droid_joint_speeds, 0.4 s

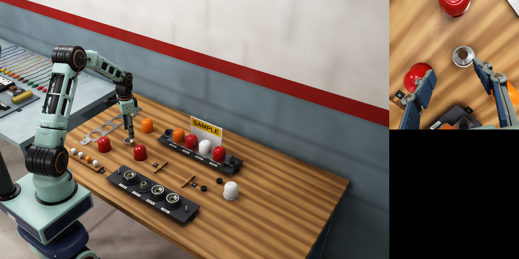R joints -23 39 -10 96 9 47 40, 532 139 98, -1 0 -100, 51 86 -1, 72. Torso joints 439. Base. Camera -475 -1001 1190, 65 48 -59, 59 -81 -1

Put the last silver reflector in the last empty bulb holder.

[-0.03, 0.20, 0.03, -0.10, 0.02, -0.11, 0.03, 0.48, 0.000, 0.000, 0.000, 0.000]
